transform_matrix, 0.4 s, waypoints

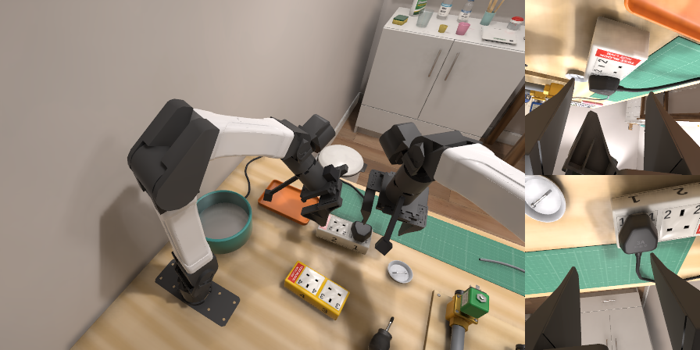R 362 -15 901, 26 7 -96, -15 99 3, 75. L 353 120 880, 14 -66 -73, 98 20 0, 75. Camera -90 40 1447, 60 35 -72, 50 -87 0
right matrix: -0.953 -0.151 0.261 0.362 -0.136 0.988 0.074 -0.015 -0.269 0.035 -0.962 0.901; gripper: 0.075
left matrix: -0.148 0.980 0.136 0.353 0.720 0.200 -0.665 0.120 -0.678 -0.001 -0.735 0.880; gripper: 0.075

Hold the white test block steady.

right matrix: -0.953 -0.152 0.261 0.362 -0.137 0.988 0.074 -0.015 -0.269 0.035 -0.962 0.901
left matrix: -0.126 0.981 0.145 0.355 0.598 0.191 -0.778 0.087 -0.791 -0.011 -0.611 0.824
